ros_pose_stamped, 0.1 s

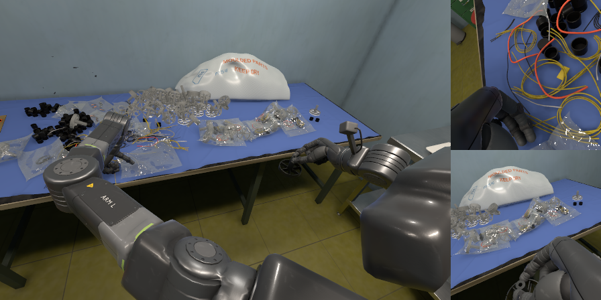R 491 141 239, -6 70 -71, 100 9 0, 3, tips 15 34 124, 16 59 125, 6 45 64, -10 43 57, -22 41 52. L 319 763 5, 22 -14 -97, 80 -54 26, 43, tips 9 15 121, 20 -41 116, 5 -44 116, -9 -31 73, -21 -38 54. Camera -17 167 633, 70 28 -65, 44 -89 9
right_pose: {position: {x: 0.4912, y: 0.1411, z: 0.2389}, orientation: {x: -0.624, y: -0.682, z: -0.259, w: 0.281}}
right_gripper: {position: 0.0034}
right_thumb: {thumb_x: 0.0151, thumb_y: 0.0337, thumb_z: 0.1244}
right_index: {index_x: 0.0156, index_y: 0.0594, index_z: 0.1252}
right_middle: {middle_x: 0.0065, middle_y: 0.0449, middle_z: 0.0635}
right_ring: {ring_x: -0.0100, ring_y: 0.0425, ring_z: 0.0566}
right_little: {little_x: -0.0215, little_y: 0.0415, little_z: 0.0519}
left_pose: {position: {x: 0.3193, y: 0.7630, z: 0.0048}, orientation: {x: 0.874, y: 0.468, z: 0.063, w: 0.116}}
left_gripper: {position: 0.0431}
left_thumb: {thumb_x: 0.0095, thumb_y: 0.0155, thumb_z: 0.1211}
left_index: {index_x: 0.0205, index_y: -0.0412, index_z: 0.1159}
left_middle: {middle_x: 0.0045, middle_y: -0.0442, middle_z: 0.1162}
left_ring: {ring_x: -0.0092, ring_y: -0.0312, ring_z: 0.0732}
left_little: {little_x: -0.0210, little_y: -0.0376, little_z: 0.0543}

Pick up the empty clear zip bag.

right_pose: {position: {x: 0.4912, y: 0.1408, z: 0.2390}, orientation: {x: -0.624, y: -0.682, z: -0.259, w: 0.281}}
right_gripper: {position: 0.0000}
right_thumb: {thumb_x: 0.0161, thumb_y: 0.0405, thumb_z: 0.1228}
right_index: {index_x: 0.0167, index_y: 0.0521, index_z: 0.1231}
right_middle: {middle_x: 0.0064, middle_y: 0.0447, middle_z: 0.0642}
right_ring: {ring_x: -0.0101, ring_y: 0.0428, ring_z: 0.0564}
right_little: {little_x: -0.0211, little_y: 0.0415, little_z: 0.0519}
left_pose: {position: {x: 0.3178, y: 0.7591, z: 0.0040}, orientation: {x: 0.870, y: 0.476, z: 0.063, w: 0.115}}
left_gripper: {position: 0.0435}
left_thumb: {thumb_x: 0.0095, thumb_y: 0.0154, thumb_z: 0.1212}
left_index: {index_x: 0.0206, index_y: -0.0406, index_z: 0.1154}
left_middle: {middle_x: 0.0040, middle_y: -0.0447, middle_z: 0.1181}
left_little: {little_x: -0.0208, little_y: -0.0372, little_z: 0.0546}
